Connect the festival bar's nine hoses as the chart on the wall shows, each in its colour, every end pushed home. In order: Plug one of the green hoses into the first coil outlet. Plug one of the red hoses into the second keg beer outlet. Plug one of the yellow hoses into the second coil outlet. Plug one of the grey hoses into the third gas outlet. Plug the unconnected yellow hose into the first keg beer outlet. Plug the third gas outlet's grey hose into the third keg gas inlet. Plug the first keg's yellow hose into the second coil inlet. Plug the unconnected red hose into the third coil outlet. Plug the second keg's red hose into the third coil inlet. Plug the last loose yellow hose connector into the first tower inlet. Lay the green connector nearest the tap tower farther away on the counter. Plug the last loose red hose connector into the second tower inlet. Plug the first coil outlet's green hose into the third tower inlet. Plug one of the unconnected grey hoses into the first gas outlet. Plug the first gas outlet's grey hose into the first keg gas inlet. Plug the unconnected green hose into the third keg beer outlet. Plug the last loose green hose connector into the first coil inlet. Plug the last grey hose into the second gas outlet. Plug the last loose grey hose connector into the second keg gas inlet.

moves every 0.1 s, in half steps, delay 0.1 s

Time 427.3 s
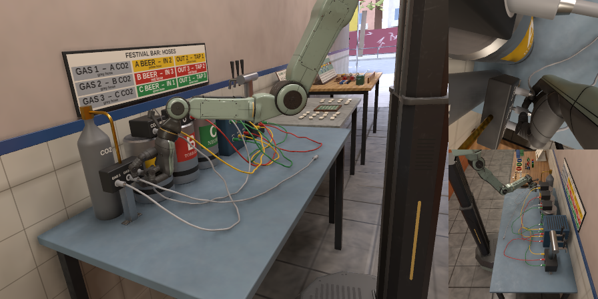C518 R422590469424541450525590535001t522542628i524569631m508554575r486551567e546541493

R486500508
R485500510
R487498512
R491498511
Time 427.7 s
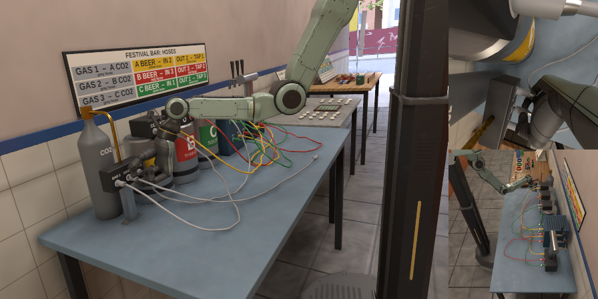C518 R422590470423540450525590534001t522542628i524569631m508554575r486551567e545541493

R490496510
hold
R489498508
hold
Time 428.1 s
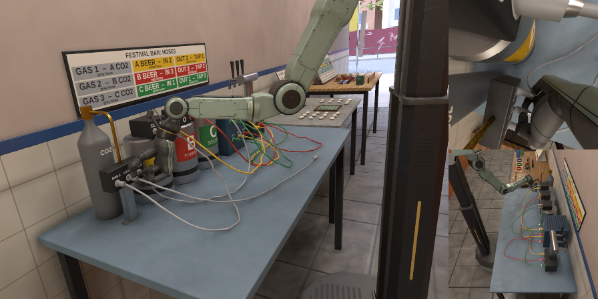C518 R422590470423541450526590534001t522542629i524569631m508554575r486551567e545541494

hold
R492496506500498500500
R491494504
R487492509
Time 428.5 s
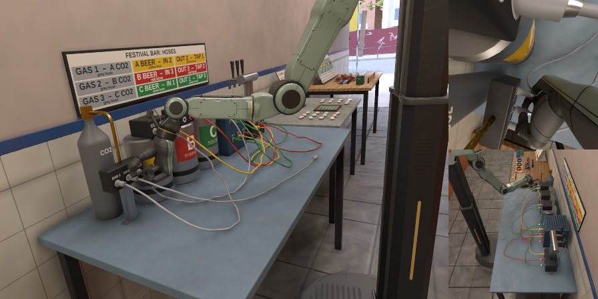C518 R421590470423541450526590534001t522542629i524569631m508554575r486551567e545541494

R481492518
R474492519
R470492516
R467492519500496503500
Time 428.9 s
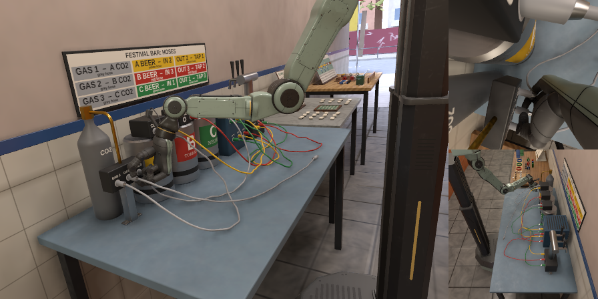C518 R421590470424541450527590534000t521542628i524569631m508554575r486551567e544540494

R466492524
R469492522
R476490517t506523487i505477485
R485494510
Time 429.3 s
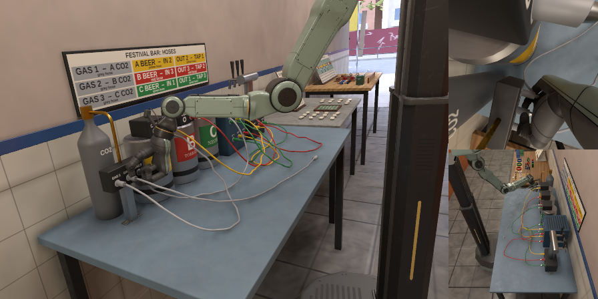C518 R419590471424541450527590533000t519542628i524569631m508554575r486551567e542539494

R498496504
R503498500501496502500
R507500495
hold
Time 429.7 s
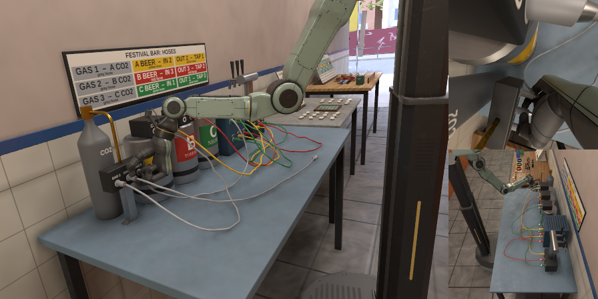C518 R420590471423541451527590533000t520542629i524569631m508554575r486551567e544540494

R504500499
R504500499
hold
R503500498500496500500
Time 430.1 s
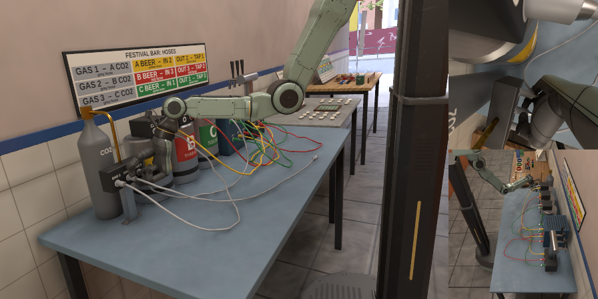C518 R420590471423541450526591534000t521542629i524569631m508554575r486551567e544540494

R502500499t503517491i503484490m500499504r500499503
R500500500t502505497i501497496m500498508r500499506
R500500503t501496500i499506499m500499508r500496509
Rt501495500i498507499m500500507r500497508
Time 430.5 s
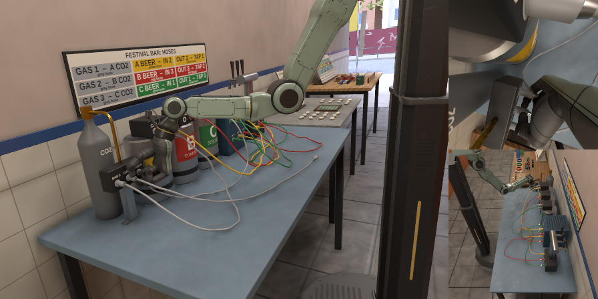C518 R420590470424541449526591533000t522542628i526570631m508552581r486550571e544540494

R506500501t500495500i498507500m500500507r500499507
R512498496
R521498492t500499500i499503500
R530498491i499501500
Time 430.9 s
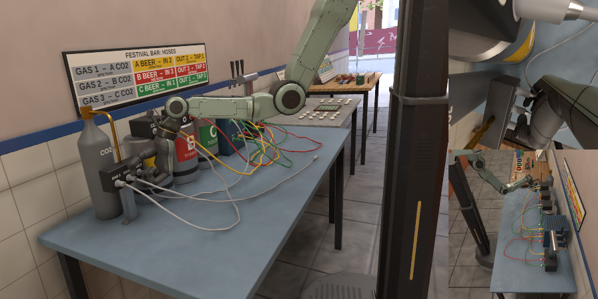C518 R422590470424541449526591534009t522536628i523578630m508552589r486548580e545541494

R535496490t500501500
R537492490i500498500
R539482489
R539472489i500498500
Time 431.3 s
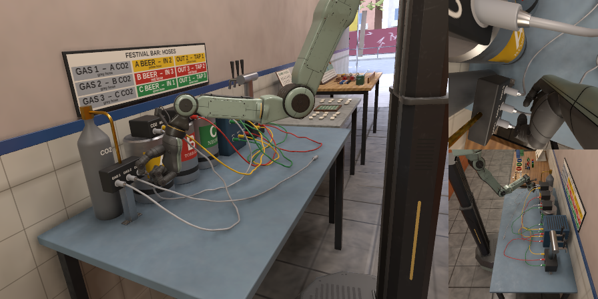C518 R430588468424541449526590534008t522537628i523578630m508552589r486548580e552544494

R542460487
R543454484
R538456485
R530462486
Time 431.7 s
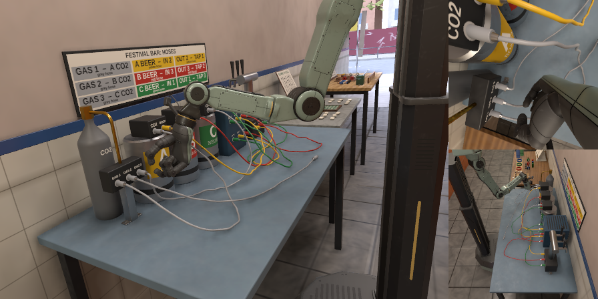C518 R439579465424541449525590534008t522537628i523576630m508552589r486548580e560547493

R519476492
R509486496
hold
R502500499
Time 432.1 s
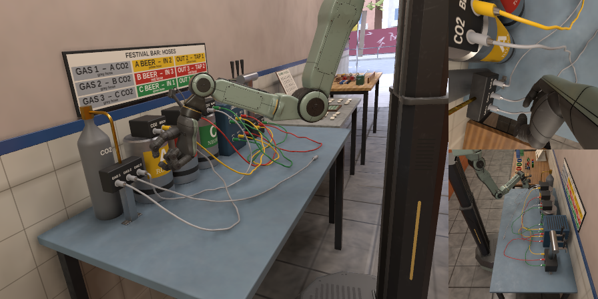C518 R443574463424541449525590534008t522537628i523576630m508552589r486548580e562548493

hold
hold
R489512498
R476528500
R466538507
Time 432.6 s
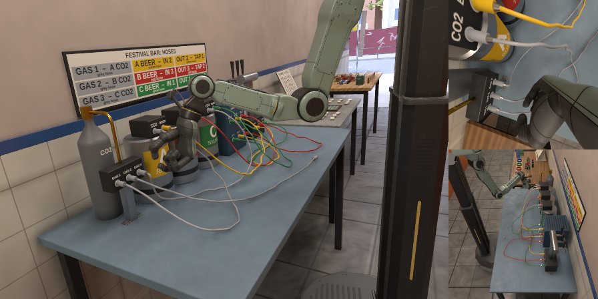C518 R442577463424541449525590534008t522537628i523576630m508552589r486548580e562548493

R460542513
R458544517
R457540516
R463534510
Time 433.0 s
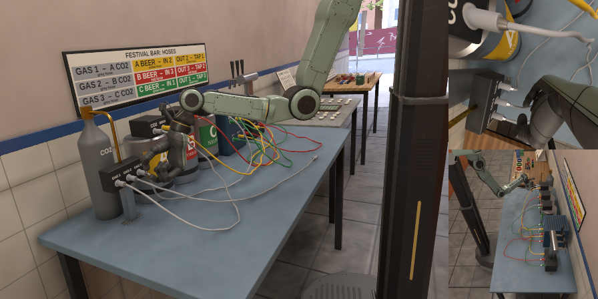C518 R433586466424540448525591534008t522537628i523576630m508552589r486548580e556546493

R467524506
R473514504
R480506502
R488504501
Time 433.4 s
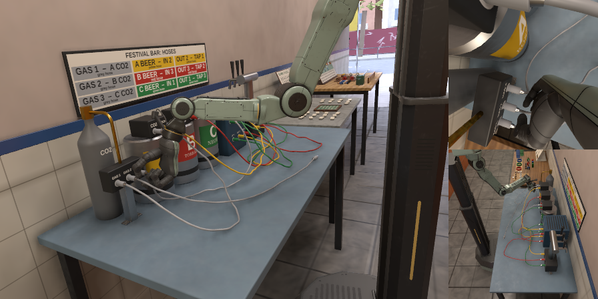C518 R426591467424540448525591534008t522537628i523576630m508552589r486548580e550543493

R493502500
hold
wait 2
R502500499i500498500
R503500498t500503500i501495500
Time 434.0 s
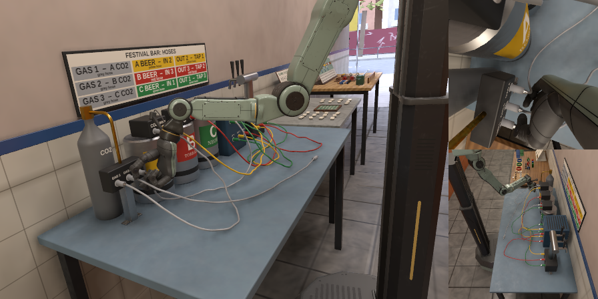C518 R425591467424541449525591534008t522537628i523576630m508552589r486548580e548542493

hold
Rt500503500i501495500
Ri500495500
Rt500502500i500495500
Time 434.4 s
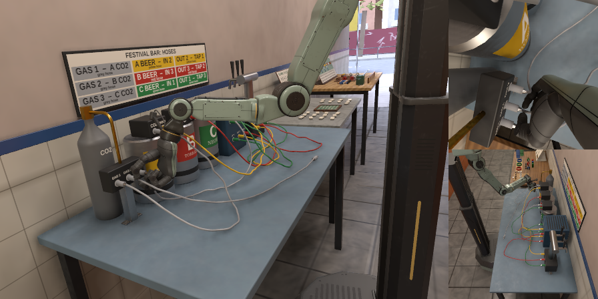C518 R425591466424541449525591534002t523540628i524571630m508552589r486548580e548542493

R498500501t500503500i501495500
R497498502t500504500i501495500
R497498502t500504500i501495500
R493496505t500504500i500499500
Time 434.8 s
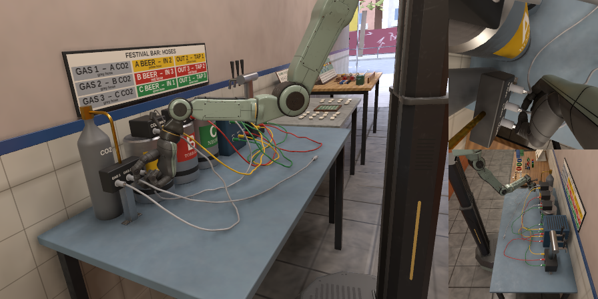C518 R425591467424541449526590534000t522542629i525566631m508552589r486548580e548542493

R486496508t500505499
R481494511t500503498i500496498
R477494516t502506496i501491495m500500497r500500497
R476494517t504510494i503486492m500500496r500500496
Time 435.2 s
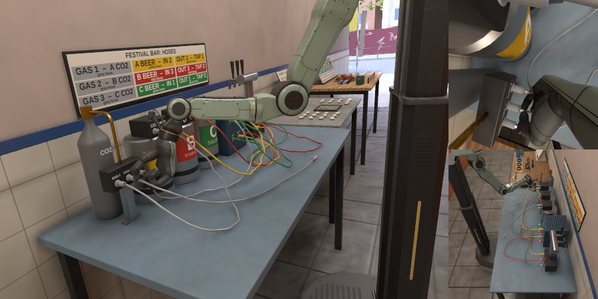C518 R424591467424541449526590534000t520544629i525567632m508552589r486548580e547542493

R476494517t504512494i503486492
R471494518t504511495m500500496r500500496
R470492519m500500496
R472494520m500500496r500500497
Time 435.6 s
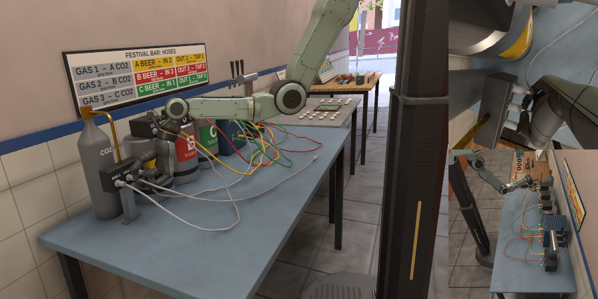C518 R423591468425541449527590534000t520545627i525566631m508552585r486548576e545541493

R472494520m500500496r500501497
hold
R474494519m500500497r500500497
R480494514t504506498i502492496m500500501r500499501
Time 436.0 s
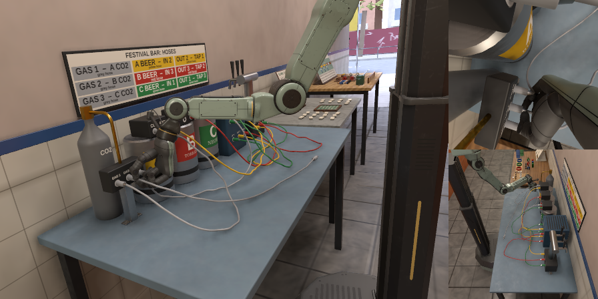C518 R423591468424542449527590534000t519545627i525566631m508552580r486549572e545541493

R489496508t503498500i500502498m500501505r500499505
R495498503t503493501i499509499m500500507r500500508
R500498500t503492502i499510500m499500508r500500507
R506498498t502493501i499509500m500500503
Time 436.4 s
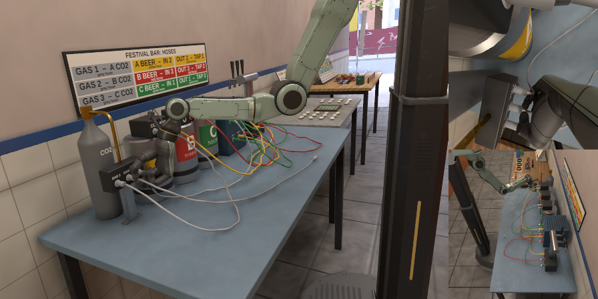C518 R423591468424541450526590534000t521542628i524569630m508553583r486548576e546541493

R508500494m500500503
R514498492t500499500i499503500m500500502
R521496492t500501500i500499500
R531494495
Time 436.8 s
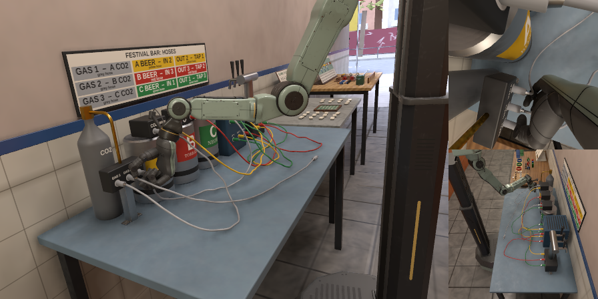C518 R424590467424541449526590534011t523535629i523578630m508552588r486548580e548542493

R537488496i500497500
R543474491t500501500
R545464487
R544458486
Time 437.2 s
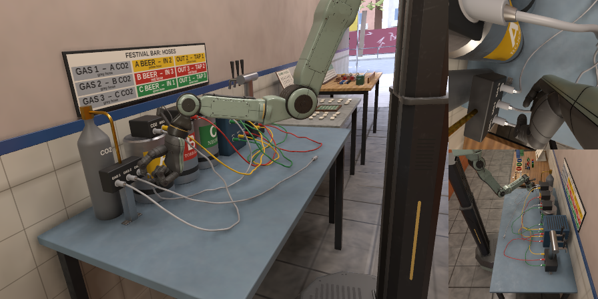C518 R433587466424541449526590534008t523537629i523576630m508552589r486548580e555546493

R540458484
R530466486
R519478492
R509488496
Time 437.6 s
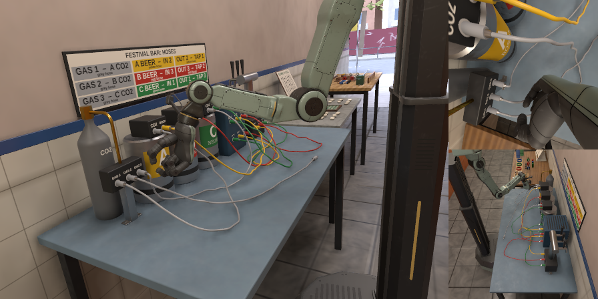C518 R441579463424541449526590534008t523537629i524576630m508552589r486548580e562548493

R503498498500500500500
hold
hold
R525492494500498500500
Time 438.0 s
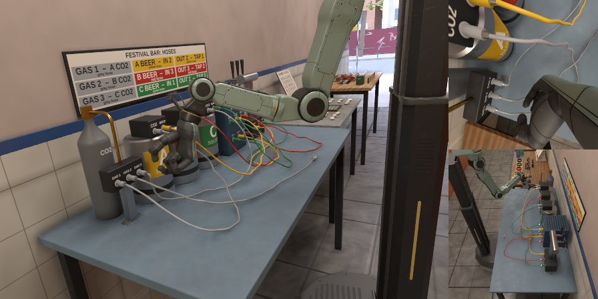C518 R443577462424541449526590534008t523537629i524576630m508552589r486548580e562548493

R552484490500494500500
R579484497502484499500
R597486509506474498500
R608490524507466500500
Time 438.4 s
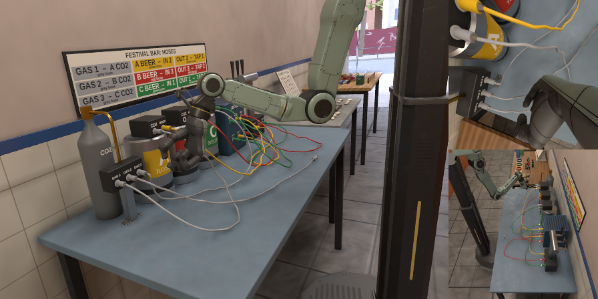C518 R453575461428542445524590536008t523537629i524576630m508552589r486548580e570551494

R613492537507460500500
R611492549507460500500
R602494557508462501500
R590506571510464503500
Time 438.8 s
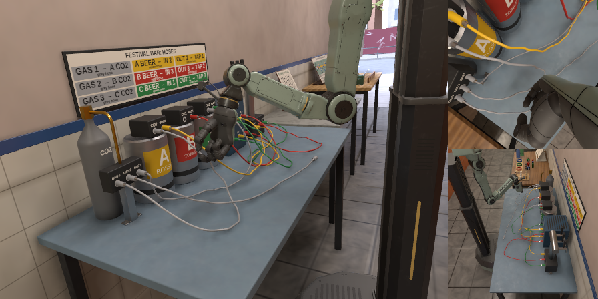C518 R478573468445546430513587547008t523537629i524576630m508552589r486548580e588553498

R575518581510466503500
R562526591512466503500
R556530595513468505500
R556528595515470504500
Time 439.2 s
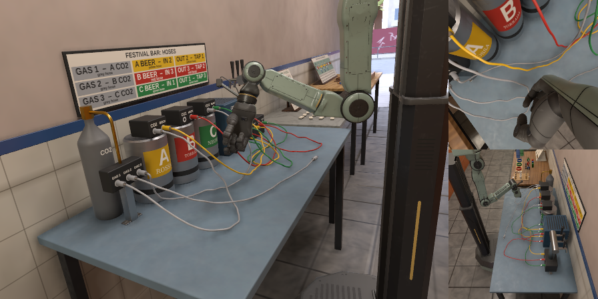C518 R496576485463550422497584555008t523537629i524576630m508552589r486548580e601553498

R560524595517472503500
R565518591520472503500
R569514590520474503500
R569512590521474502500
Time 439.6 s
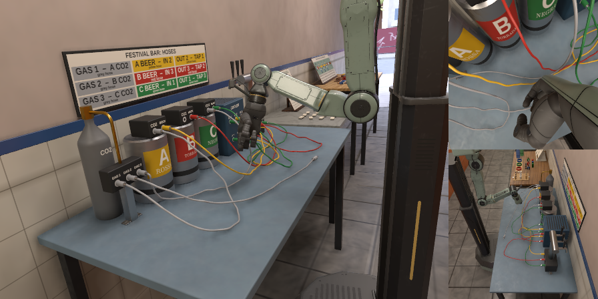C518 R510581506478558422481576562008t523537629i524576630m508552589r486548580e605553493

R571514589524474503500
R572514587526476501500
R572512587527476500500
R572512587530478501500
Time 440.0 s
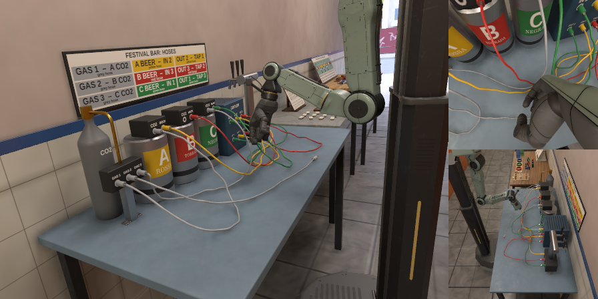C518 R526584525490570429467565568008t523537629i524576630m508552589r486548580e604553489

R573512585532478500500
R574512583532478497500
R575514581534478496500
R576514579537478496500
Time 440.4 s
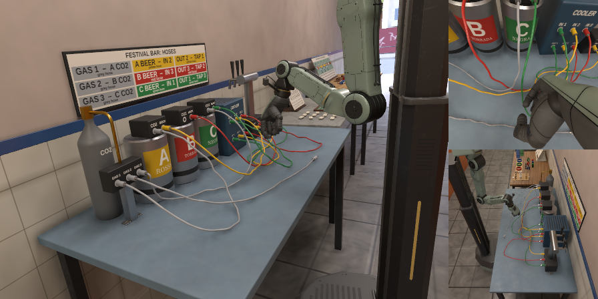C518 R542587544500584445455549575008t523537629i524576630m508552589r486548580e602552486

R575514574538478495500
R576516571540480491500
R575518567542480490500
R575522557542480490500
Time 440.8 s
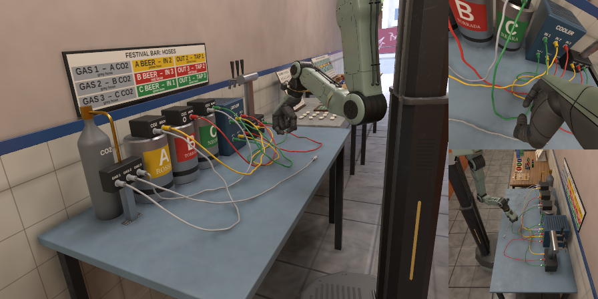C518 R559591562510595470444530577008t523537629i524576630m508552589r486548580e601552480

R575524550543480489500
R572526542544480486500
R569530532544482483500
R563534519542482483500
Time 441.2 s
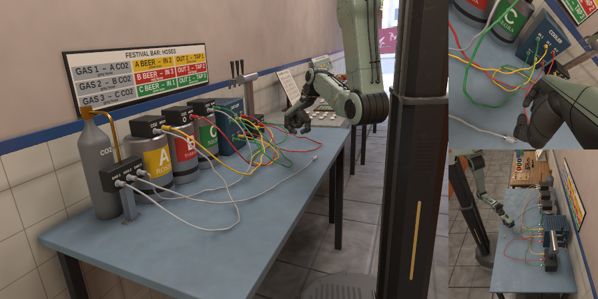C518 R575596575519598503434511574008t522537629i524576630m508552589r486548580e598549470

R556540509538482485500
R546542502534484486500
R535544494528488487500
R524544493517494490500
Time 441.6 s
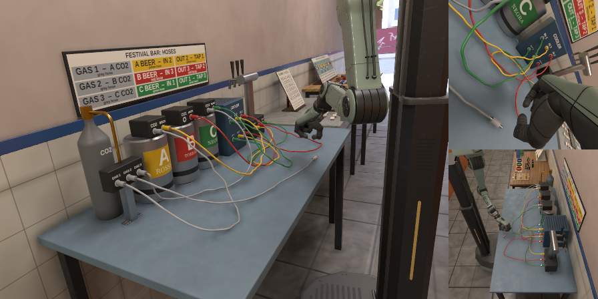C518 R587604579527591532425499566008t522537629i524576630m508552589r486548580e591545458

R514542492508498494500
R507532495503500498500
R502518499
R500508500
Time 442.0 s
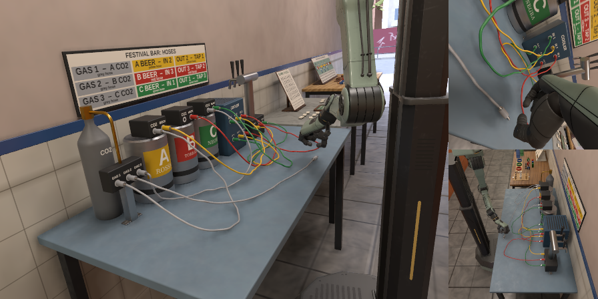C518 R591612578530587540423497564008t522537629i524576630m508552589r486548580e588544455

R500504500
hold
hold
R498514497
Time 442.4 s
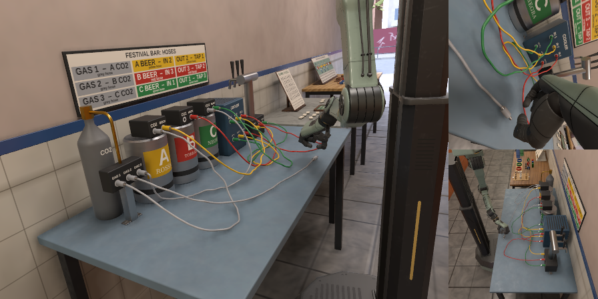C518 R591613577530587540423497564008t522537629i524576630m508552589r486548580e588544455

R495532493
R494544492
R493546493
R494542495
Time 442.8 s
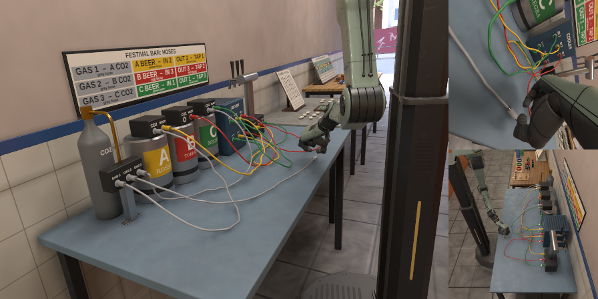C518 R590619576530587540423497564008t522537629i524576630m508552589r486548580e589544456

R498534497
R499522498
R500514500
R500508500
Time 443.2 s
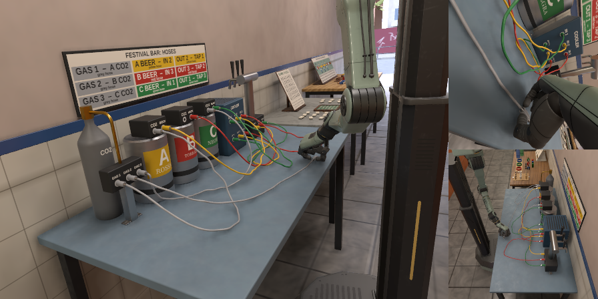C518 R589627576530587540423497564008t522537628i524576630m508552589r486548580e590545457

Ri500499500
Rt501502499i501496499m500500498r500500498
Rt501505498i501494498m500500496r500500496
Rt501507497i501492497
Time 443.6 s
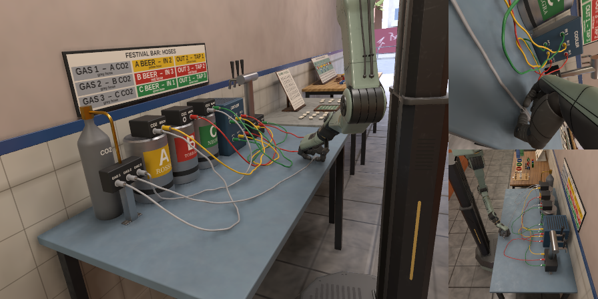C518 R589627576530587540423496564005t522538627i524574629m508552588r486548579e589545457

Rt502513495i502487495m500500496r500500496
R500502497t502519491i503483491m500500496r500500497
Rm500500496r500500497
R499506498t503520490i502481490m500500496r500501497
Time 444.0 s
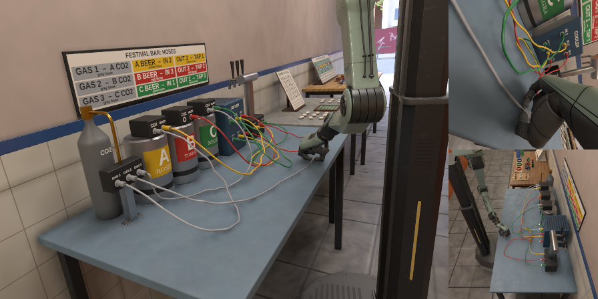C518 R589627576530586541423496564000t522542626i530570628m508552583r486548574e589545457

R499510496t504518492m500500496r500501497
Rr500501497
R501506502t507518491m500501497r500501497
hold
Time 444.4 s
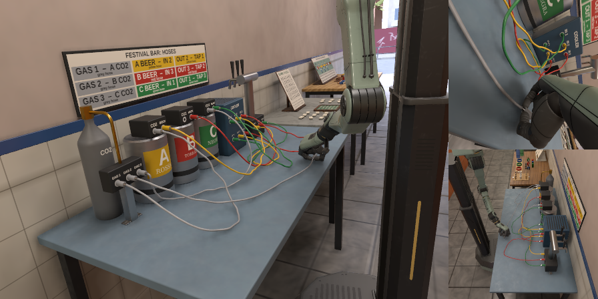C518 R589627575529587540423496564000t520543627i524571629m508552578r486550570e589545457

R501506502
Rm500501499r500502499
hold
hold
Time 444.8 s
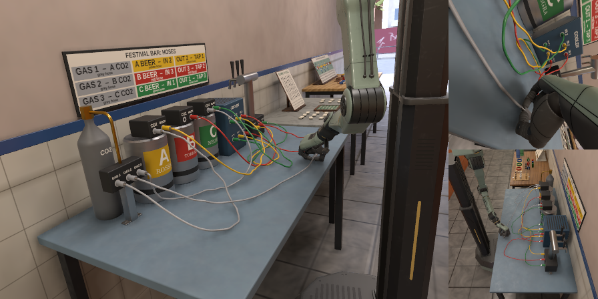C518 R589627575529587540423496564000t521543627i524571629m508554576r486551568e589545457

R502482506502496499500
R500458514503492498500
R493438532504482495500
R484430543506468491500t504517492i504483490
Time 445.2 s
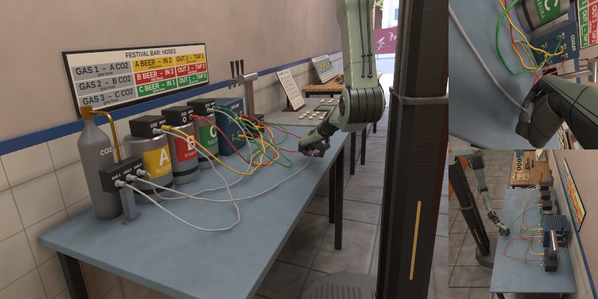C518 R589621578528586543420496560001t522543627i524571629m508554576r486552568e589545457

R475426547509460489500t504519490i504481488
R465424544509456489500
R458426537509454489500
R452428529512452489500
